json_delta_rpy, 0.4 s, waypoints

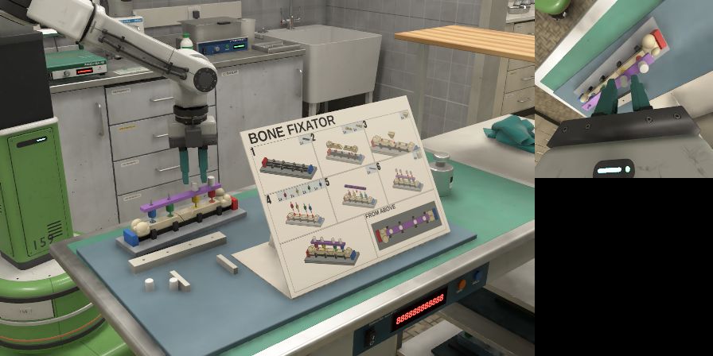R 678 17 126, 1 -1 -100, 59 81 0, 26. Base. Camera 1583 -734 599, -63 68 -38, 73 68 0

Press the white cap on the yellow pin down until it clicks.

{"arm": {"position": {"x": 0.3, "y": -0.6, "z": 3.1}, "rotation": {"roll": 0.1, "pitch": 0.0, "yaw": 0.0}, "grip": 0.07}}
